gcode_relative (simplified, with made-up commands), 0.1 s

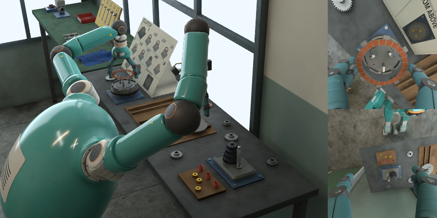R 397 -187 361, 0 0 -100, 0 100 0, 126, tips 0 -75 146, 12 74 147, -12 74 147. L 349 624 116, 0 0 -100, 83 -56 0, 112, tips 0 66 146, 12 -66 146, -12 -58 148. Base. Camera -108 -1412 1070, 27 83 -49, 94 -33 -4

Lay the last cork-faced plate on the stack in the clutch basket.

T2 G91 G1 X0.5 Y0.1 Z-4.6 A-0.2 B-0.3 C0.0 S96.9
